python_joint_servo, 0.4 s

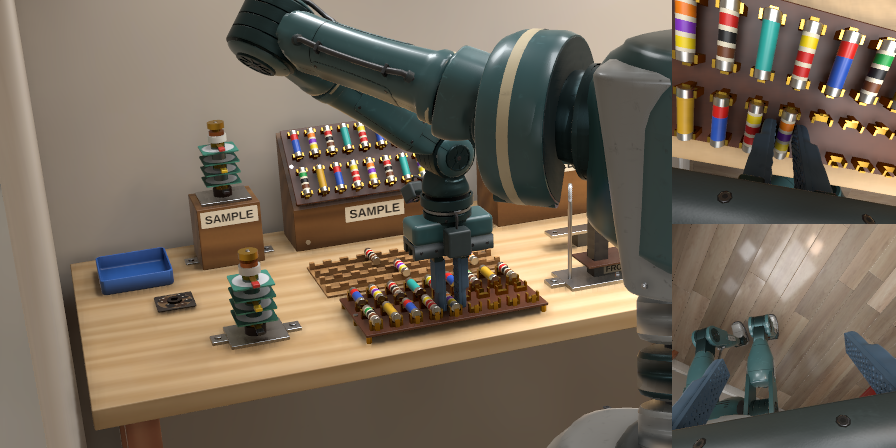R joints -6 118 27 128 124 -87 46, 306 -294 289, 0 0 -100, 0 -100 0, 110. L joints 10 107 -47 130 79 -51 -100, 252 411 30, 0 0 -100, 71 -71 0, 17. Torso joints 373. Base. Camera -1017 -179 648, 81 48 -34, 49 -87 -7
right.servo_j([-0.108, 2.065, 0.478, 2.235, 2.166, -1.522, 0.797])
right.gripper.move(0.110)
left.servo_j([0.171, 1.875, -0.816, 2.273, 1.386, -0.894, -1.740])
left.gripper.move(0.017)
torso.move(0.373)
base.move(0.000, 0.000, 0.000)

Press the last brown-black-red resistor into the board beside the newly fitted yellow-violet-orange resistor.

right.servo_j([-0.110, 2.067, 0.479, 2.234, 2.168, -1.520, 0.797])
left.servo_j([0.212, 1.944, -0.792, 2.273, 1.505, -0.909, -1.819])
